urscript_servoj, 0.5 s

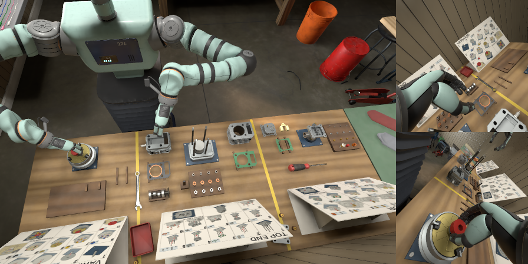R joints 96 82 -124 119 -58 17 121, 383 -240 103, -1 0 -100, 35 94 0, 29, tips 14 19 104, 18 61 105, 3 61 105. L joints 65 72 -44 137 92 -88 102, 406 135 279, -5 -26 -97, -98 17 0, 30, tips 13 -18 105, 18 -61 105, 4 -60 105. Torso joints 277. Base. Camera 775 201 965, -43 10 -89, 14 99 5
servoj([1.6832, 1.4330, -2.1700, 2.0847, -1.0060, 0.3024, 2.1181]) # right
rq_move(163) # right
set_thumb([0.014, 0.019, 0.104]) # right
set_index([0.018, 0.061, 0.105]) # right
set_middle([0.003, 0.061, 0.105]) # right
servoj([1.1332, 1.2576, -0.7688, 2.3946, 1.6099, -1.5310, 1.7731]) # left
rq_move(161) # left
set_thumb([0.013, -0.018, 0.105]) # left
set_index([0.018, -0.061, 0.105]) # left
set_middle([0.004, -0.060, 0.105]) # left
set_torso([0.277])
set_base([0.000, 0.000, 0.0000])

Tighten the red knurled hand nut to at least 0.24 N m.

servoj([1.9098, 1.3396, -2.4857, 2.1437, -1.0103, 0.0124, 2.4688]) # right
rq_move(209) # right
set_thumb([0.015, 0.029, 0.103]) # right
set_index([0.017, 0.054, 0.104]) # right
set_middle([0.003, 0.057, 0.104]) # right
servoj([1.1345, 1.2576, -0.7687, 2.3943, 1.6111, -1.5318, 1.7733]) # left
set_index([0.018, -0.060, 0.105]) # left
set_middle([0.004, -0.061, 0.105]) # left
set_base([0.000, 0.000, -0.0001])
